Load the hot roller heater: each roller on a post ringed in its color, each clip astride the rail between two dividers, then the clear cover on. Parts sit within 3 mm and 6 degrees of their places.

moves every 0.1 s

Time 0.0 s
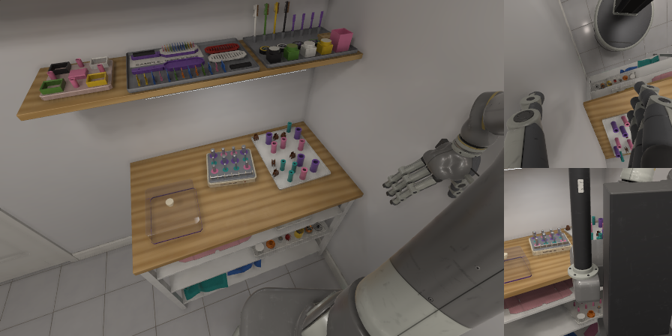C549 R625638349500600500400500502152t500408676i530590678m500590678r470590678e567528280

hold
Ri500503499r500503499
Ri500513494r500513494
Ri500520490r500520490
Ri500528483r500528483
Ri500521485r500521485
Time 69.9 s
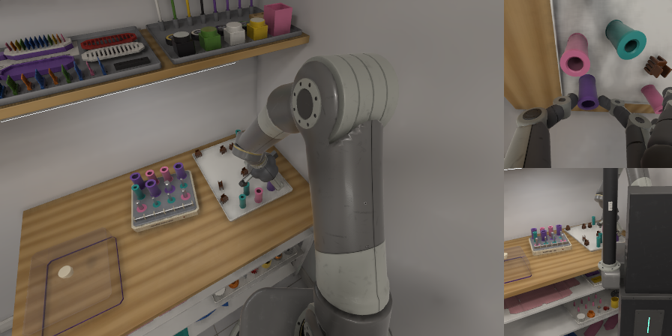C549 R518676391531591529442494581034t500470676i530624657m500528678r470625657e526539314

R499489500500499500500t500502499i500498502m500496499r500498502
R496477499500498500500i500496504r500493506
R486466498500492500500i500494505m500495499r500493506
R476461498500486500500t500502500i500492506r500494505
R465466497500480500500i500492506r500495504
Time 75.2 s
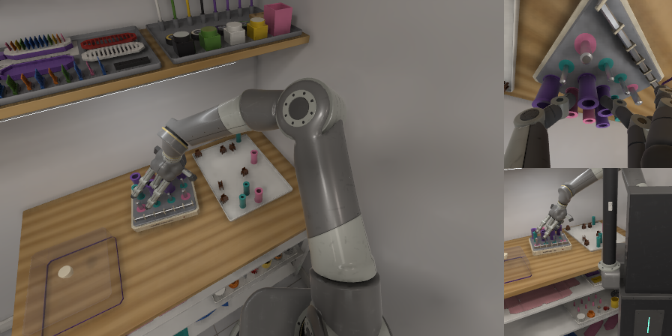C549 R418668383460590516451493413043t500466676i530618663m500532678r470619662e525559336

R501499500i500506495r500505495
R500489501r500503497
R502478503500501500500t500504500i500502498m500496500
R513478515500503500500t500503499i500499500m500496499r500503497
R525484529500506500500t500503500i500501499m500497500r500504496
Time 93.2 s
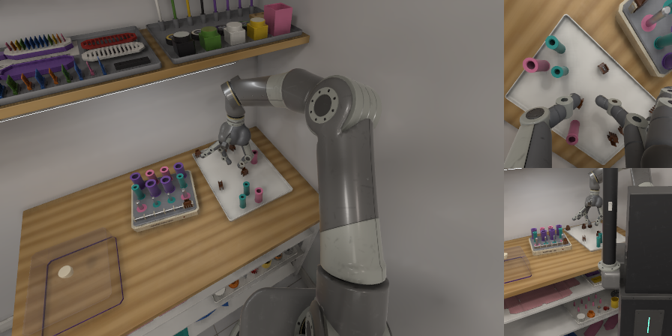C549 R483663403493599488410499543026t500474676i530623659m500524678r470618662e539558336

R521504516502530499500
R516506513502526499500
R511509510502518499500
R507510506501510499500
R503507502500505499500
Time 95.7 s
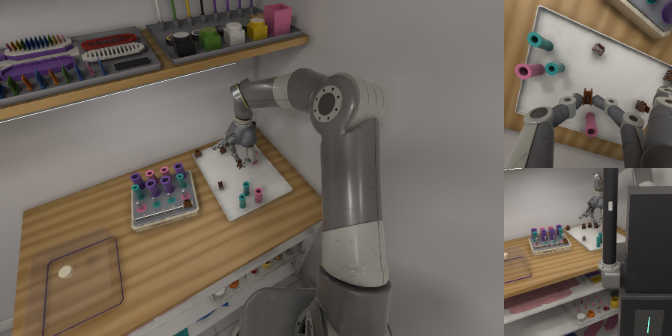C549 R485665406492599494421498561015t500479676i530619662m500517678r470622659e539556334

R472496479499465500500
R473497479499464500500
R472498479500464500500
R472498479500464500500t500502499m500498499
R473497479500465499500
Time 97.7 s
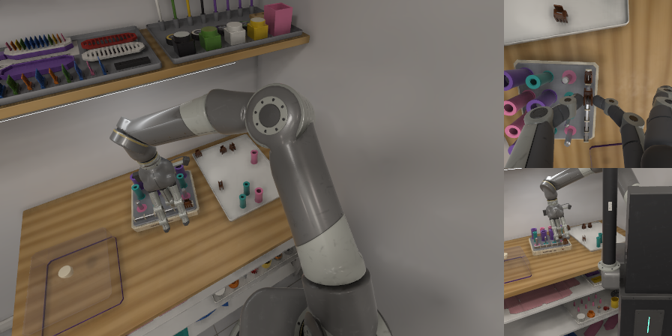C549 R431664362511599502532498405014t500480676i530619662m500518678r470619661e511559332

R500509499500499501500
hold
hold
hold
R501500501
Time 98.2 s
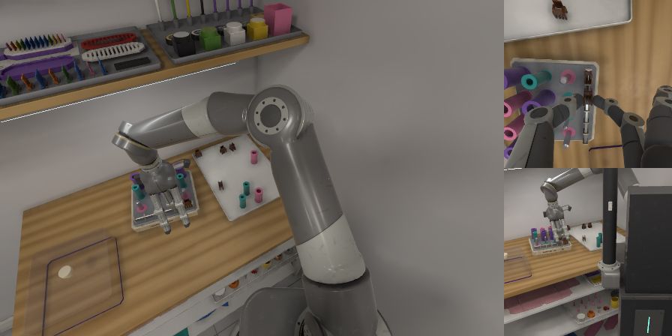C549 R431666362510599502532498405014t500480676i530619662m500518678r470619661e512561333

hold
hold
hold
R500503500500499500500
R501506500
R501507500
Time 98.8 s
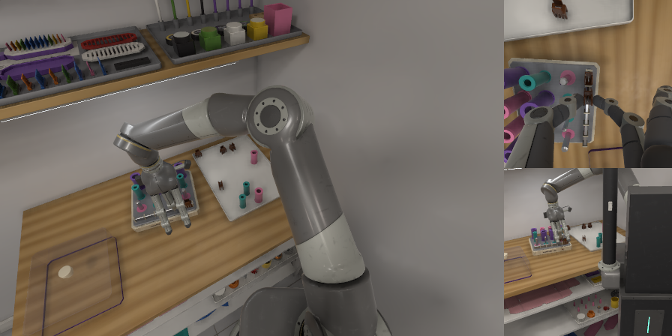C549 R431668362510599502533498406014t500480676i530619662m500518678r470619661e512561334

R500506500
R500505500
R500506500
R500507500
R500508499
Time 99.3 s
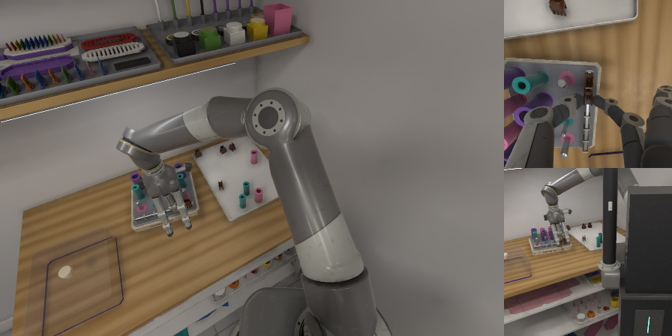C549 R431671362510599502533498406014t500480676i530619662m500518678r470619661e511563335

R500507499
R500505500
hold
hold
hold
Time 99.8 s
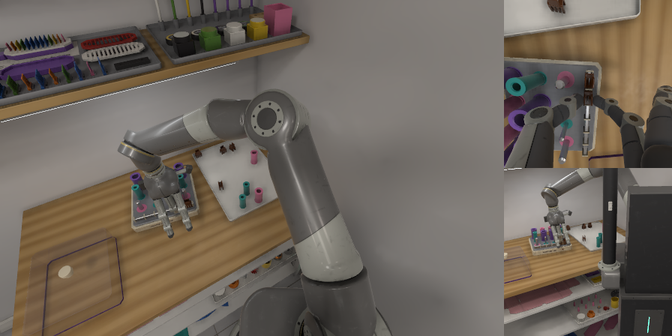C549 R431673362510599502533498406014t500480676i530619662m500518678r470619661e510564335

R501500500t500501500i500501499m500499500
Rt500499500i500501500m500499500
R500500499t500498500m500502500
R500500499t500497500i500501499m500503500
Ri500500501
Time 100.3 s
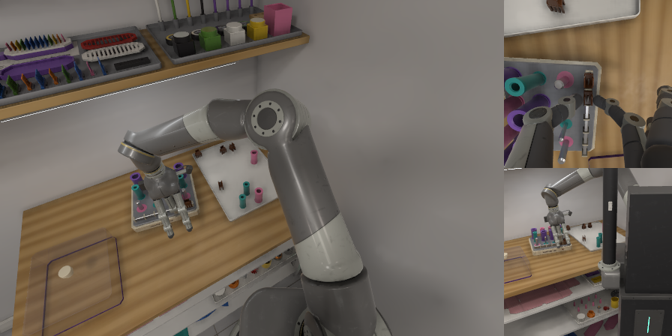C549 R431673362510599502533498406019t500478676i530619662m500520678r470619661e511564335

Ri500502499r500502499
Ri500503497r500503497
Ri500504496r500504497
R502495500500502499500i500504496r500503497
R504485503500505499500
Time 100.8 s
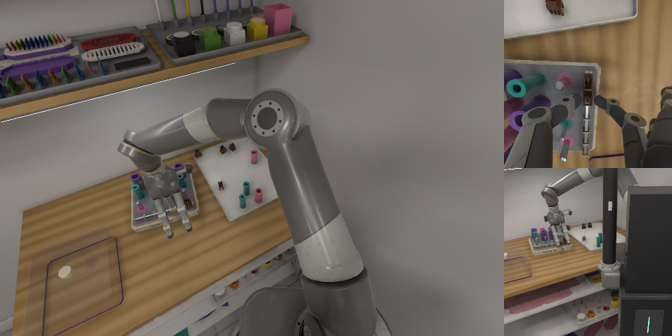C549 R431672362511599501531498405021t500477676i530623658m500521678r470623658e511563335

R509479509500513498500t500497500m500502500r500501499
R518479517499525496500i500501499
R524485523498533495500m500502500
R526491525497535494500
R526495525496535494500e505510508
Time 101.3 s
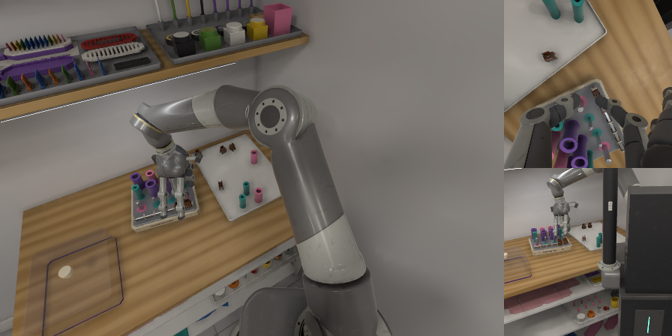C549 R443663372517598491477495403025t500474676i530624657m500523678r470624657e513561334

R526496525496535495500e508511510
R528496525496536496500e510510510
R527496524495536497500e512509510
R527496525495535497500e514510511
R528497525495535498500
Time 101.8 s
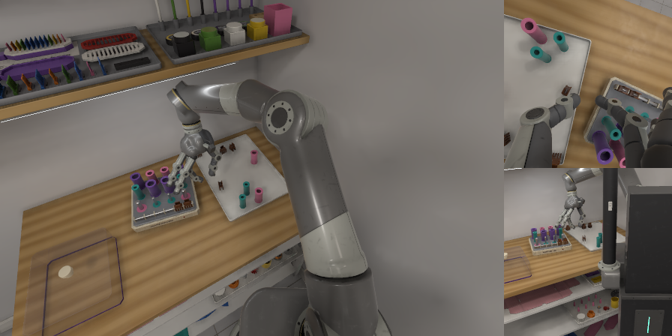C549 R457661386510595472420491441026t500474676i530625657m500523678r470624657e519567340

R527503522495533499500
R524511519495529500500
R517517514496521500500
R508517508498511500500
R502512502
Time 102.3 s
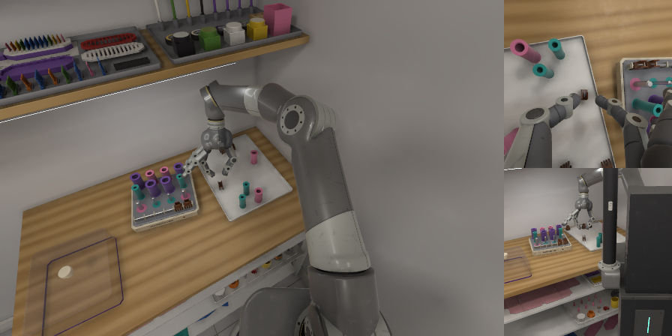C549 R466667393497593464403488478026t500474676i530625657m500523678r470624657e527573345

hold
R501501500
hold
hold
hold
R500510500500501500500
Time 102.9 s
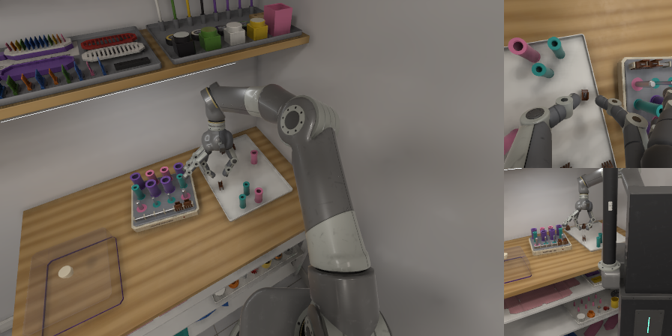C549 R466668393497593464403488477026t500474676i530625657m500523678r470624657e527573345

R500521499500503500500
R501528499
R501526500t500504500m500495500
R500519500t500505500m500494500
R500511500t500505500m500494500
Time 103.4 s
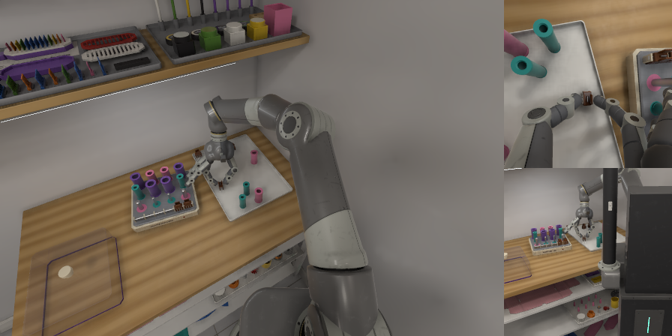C549 R466681393497593464403489480018t500477676i530625657m500519678r470624657e527579347

R500504500t500505500m500494500
Rt500505500m500494500
R500500500t500501500i500500501m500497499
R500499500i500498502r500498502
R500491500i500496503r500497503
R500479500t500501499i500496504m500498499r500496503
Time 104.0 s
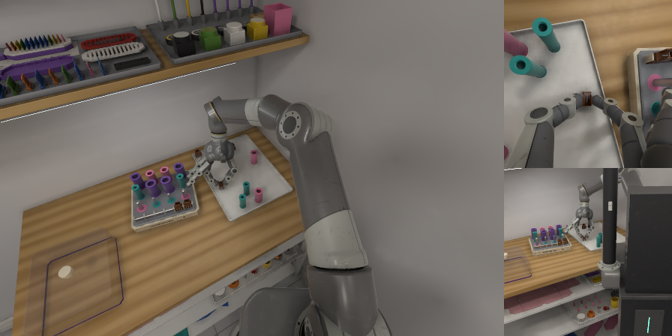C549 R466680393496593464403489480014t500479677i530623659m500517678r470623658e527578347

R500466500r500498502
R499458499500498500500
R491461493500491500500i500500499r500499501
R482469487500482500500i500501499r500499500
R473484481499473499500
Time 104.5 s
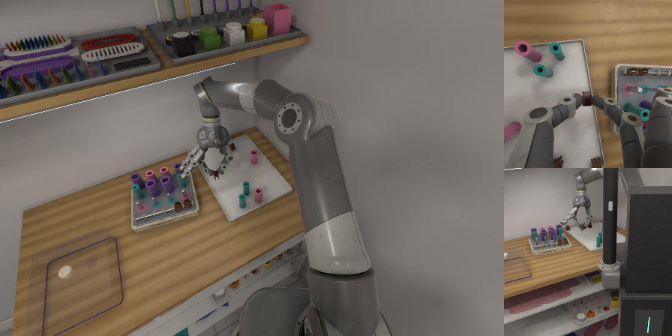C549 R462661390501593465407488466014t500479676i530619662m500517678r470620661e524570342

R468495477499468499500r500499500e467506496
R466501475500466499500e467507494
R467501475500466499500
R467500474500466499500
R467500474500466500500
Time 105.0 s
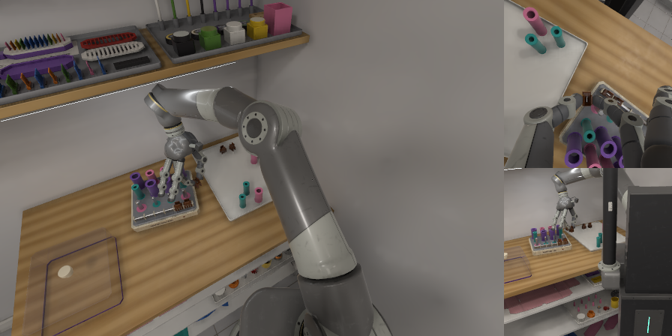C549 R445659377523593472445489417014t500479676i530619662m500517678r470619661e506571338

R468500475500467500500
R469500475500467500500
R468500474500467500500
R469501474500467500500
R474506478500471500500
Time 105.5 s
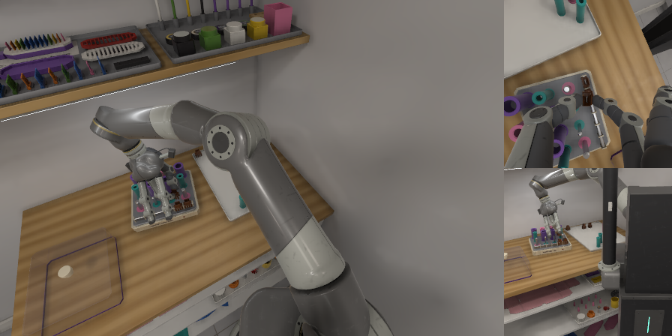C549 R428659364535593491507488401014t500479676i530619662m500517678r470619661e490571329

R479511483500478500500
R488514490501488500500
R496514496501496501500e499506504
R501508500500499501500
hold
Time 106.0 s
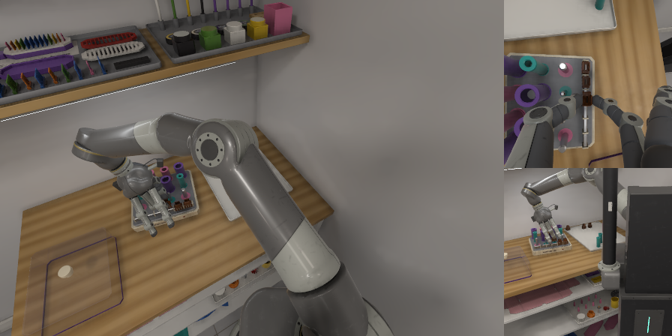C549 R422666359536593500529489405014t500479676i530620662m500517678r470619661e486573328

hold
hold
R500500500
hold
hold
R500503500500499500500
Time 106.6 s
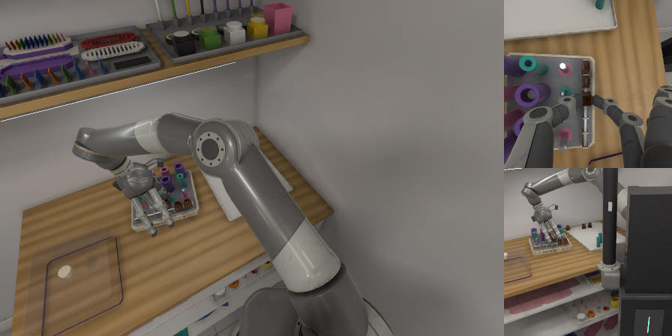C549 R422666359536593500529489405014t500479676i530620662m500517678r470619661e486573328

R500506500500498500500
R500507499
R501506499
R501506500
R500506500
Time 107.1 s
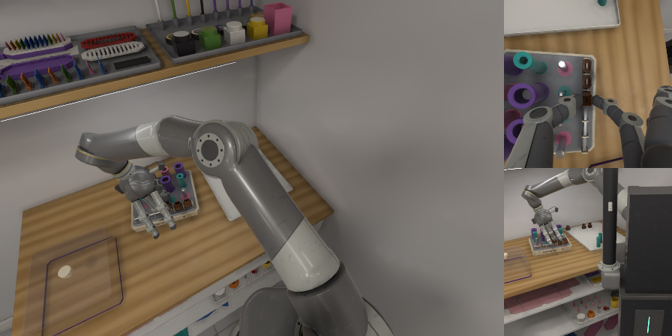C549 R422669359536593500530489405014t500479676i530620662m500517678r470619661e486574328

R500507500
R500508500
R500507500
R500504500
R500502500
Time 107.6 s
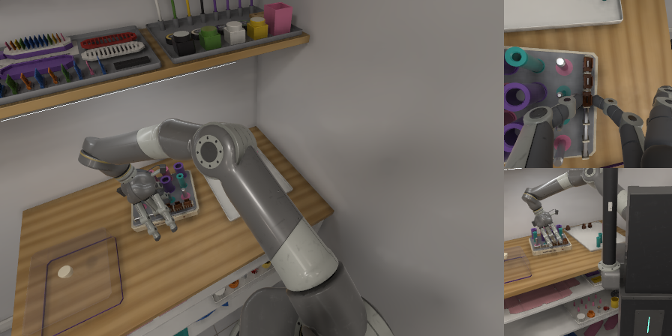C549 R422673359536593500530489405014t500479676i530620662m500517678r470619661e486576329

hold
hold
hold
Rt500501500i500501499m500499500
Rt500501500i500501500m500499500
R501500499t500498500m500502500
